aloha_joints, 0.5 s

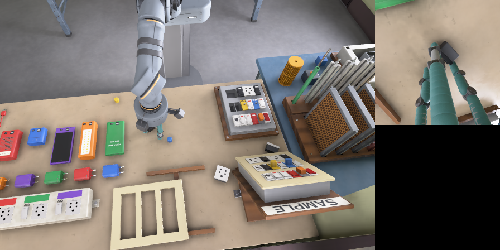R joints 1 8 57 59 -28 83 29, 662 -103 20, -11 -6 -99, -87 -49 12, 52. Torso joints 639. Base. Camera 1081 -36 773, -49 7 -87, 13 99 1
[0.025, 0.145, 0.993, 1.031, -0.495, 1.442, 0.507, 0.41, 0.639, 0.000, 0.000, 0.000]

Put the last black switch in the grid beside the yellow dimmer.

[0.040, 0.131, 0.952, 1.042, -0.451, 1.488, 0.416, 0.34, 0.639, 0.000, 0.000, 0.000]
